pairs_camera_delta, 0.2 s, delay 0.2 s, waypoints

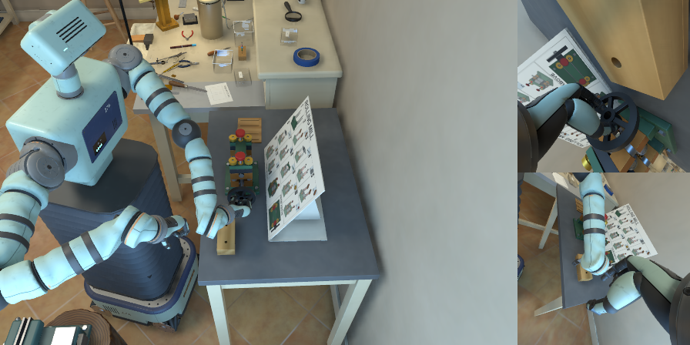R -215 175 1030, 0 66 75, 70 -53 47, 27, tips 12 12 105, 13 67 105, 5 37 62. L -57 85 1321, 0 -56 83, -95 -25 -17, 13, tips 13 -21 104, 13 -56 105, 6 -38 52. Base. Camera 1113, 0 -66 -75

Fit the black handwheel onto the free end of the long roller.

R: position x=+0 y=+0 z=+0 rotation rx=+0.1 ry=+0.3 rz=+0.3 grip=-1 thumb thumb_x=+0 thumb_y=+0 thumb_z=+0 index index_x=+0 index_y=+2 index_z=+0 middle middle_x=+0 middle_y=-1 middle_z=-1 | L: position x=+1 y=-4 z=+3 rotation rx=+2.7 ry=-0.6 rz=-0.6 grip=-13 thumb thumb_x=+2 thumb_y=-25 thumb_z=-9 index index_x=+4 index_y=+23 index_z=-9 middle middle_x=+0 middle_y=+0 middle_z=+1 | base forward=+0 left=+0 turn_left=+0.0
